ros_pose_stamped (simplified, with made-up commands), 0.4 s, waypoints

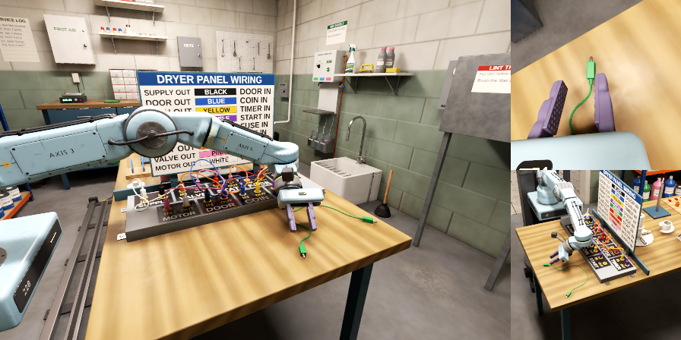R 723 -192 49, -26 -77 -59, -95 31 0, 36. Base. Camera 445 -574 358, 40 85 -35, 91 -42 1
pose: {position: {x: 0.7227, y: -0.1920, z: 0.0487}, orientation: {x: 0.522, y: -0.722, z: 0.265, w: 0.368}}
gripper: {position: 0.0358}
base: {forward: 0.0000, left: 0.0000, turn_left: 0.000}

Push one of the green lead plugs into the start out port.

pose: {position: {x: 0.7219, y: -0.1939, z: 0.0407}, orientation: {x: 0.521, y: -0.723, z: 0.265, w: 0.368}}
base: {forward: 0.0000, left: 0.0001, turn_left: 0.000}
